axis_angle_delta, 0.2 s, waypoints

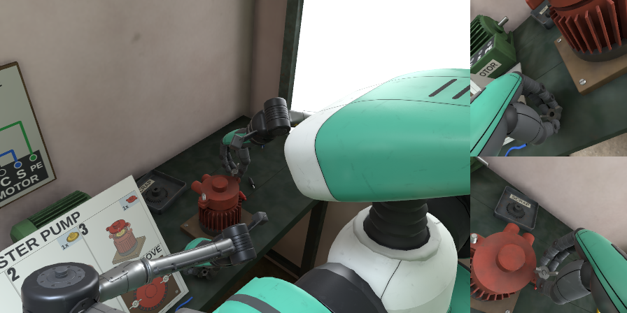R 505 -156 944, -1 0 -100, 100 3 -1, 18, tips 15 29 124, 24 62 125, 6 62 125, -10 43 56, -22 41 51. L 408 30 795, 1 0 -100, -99 -16 -1, 13, tips 15 -33 124, 24 -61 126, 6 -61 124, -10 -40 61, -21 -39 55. Base. Camera -48 386 1584, 57 -55 -61, -69 -72 2

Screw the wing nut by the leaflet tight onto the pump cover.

right position: 1.0 -0.1 0.5; rotation: 0.01 0.12 -0.99 0.4; gripper: 4.4; thumb: 0.0 -1.4 -0.1; index: 0.0 1.2 0.0; middle: 0.1 1.3 0.0; ring: 0.0 -0.1 0.4; little: 0.0 -0.2 0.5
left position: 0.0 0.0 0.0; rotation: 0.02 -0.01 -1.00 0.8; gripper: 0.0; thumb: 0.2 -1.2 -0.3; index: -0.1 0.8 -0.3; middle: 0.0 0.4 -0.2; ring: 0.0 -0.1 -0.4; little: 0.0 0.0 -0.2
